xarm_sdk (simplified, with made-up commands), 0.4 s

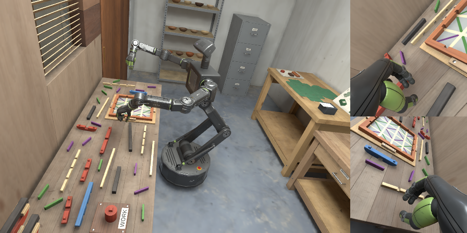R 538 -455 150, -1 0 -100, 44 90 0, 20, tips 15 29 124, 23 64 125, 6 64 125, -10 40 66, -21 39 60. L 665 312 95, 0 -1 -100, -87 50 0, 21, tips 15 -28 124, 24 -64 126, 6 -64 125, -10 -40 66, -22 -39 59. Base. Camera 772 1574 984, -29 -79 -54, -96 25 14
right.set_servo_cartesian([537.8, -454.7, 149.9, 180.0, -0.4, 154.1])
right.set_gripper_position(181)
right.move_thumb(15.2, 29.0, 124.3)
right.move_index(23.5, 64.5, 125.3)
right.move_middle(6.4, 64.5, 125.4)
right.move_ring(-9.8, 40.2, 66.5)
right.move_little(-21.0, 38.8, 59.9)
left.set_servo_cartesian([665.0, 312.3, 95.4, 179.9, -0.4, -119.8])
left.set_gripper_position(185)
left.move_thumb(15.1, -28.4, 124.3)
left.move_index(23.9, -64.3, 125.8)
left.move_middle(5.8, -64.4, 125.4)
left.move_ring(-9.6, -40.2, 65.7)
left.move_little(-21.5, -39.4, 59.4)
base.move(0.0, 0.0, 0.0)

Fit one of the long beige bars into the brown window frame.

right.set_servo_cartesian([537.7, -456.0, 149.3, 180.0, -0.4, 154.0])
right.set_gripper_position(180)
right.move_thumb(15.1, 29.3, 124.3)
right.move_index(23.4, 64.5, 125.3)
right.move_middle(6.4, 64.6, 125.5)
right.move_ring(-9.8, 40.2, 66.6)
right.move_little(-20.6, 38.8, 59.9)
left.set_servo_cartesian([665.1, 311.2, 95.6, 179.9, -0.4, -119.8])
left.set_gripper_position(187)
left.move_thumb(15.1, -27.7, 124.5)
left.move_middle(5.8, -64.5, 125.5)
left.move_ring(-9.7, -40.2, 65.5)
left.move_little(-21.4, -39.4, 59.4)
base.move(-8.2, -56.4, 11.9)
